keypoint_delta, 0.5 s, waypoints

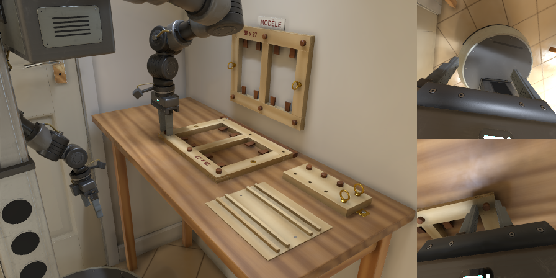R -140 438 1064, 0 100 0, -54 0 84, 35. L -413 730 1036, 18 98 -4, 63 -15 -77, 110. Base. Camera 1270, 0 41 91, 100 0 0

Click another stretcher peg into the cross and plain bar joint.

R537466478480500497507498509 L500500500 B501500500
